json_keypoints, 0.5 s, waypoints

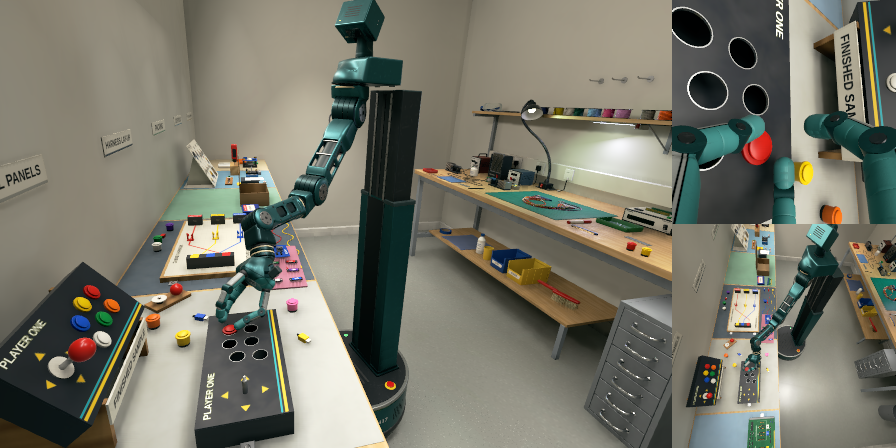R 618 425 89, 70 41 -58, 69 -60 40, 38, tips 0 -27 152, 24 14 152, -24 14 153. Base. Camera 743 1122 553, -46 -82 -33, -88 48 4
{"arm": {"points": [534.4, 375.5, 159.6, 598.4, 442.2, 77.7, 638.5, 407.1, 101.2], "thumb": [0.0, -27.0, 152.4], "index": [24.1, 13.9, 152.5], "middle": [-23.7, 13.7, 152.8]}, "base": [0.0, 0.0, 0.000]}

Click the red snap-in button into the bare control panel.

{"arm": {"points": [535.9, 380.7, 165.9, 604.1, 436.7, 82.2, 631.4, 411.9, 97.3], "thumb": [0.0, -17.4, 152.4], "index": [16.6, 8.9, 152.5], "middle": [-14.5, 8.3, 152.9]}}
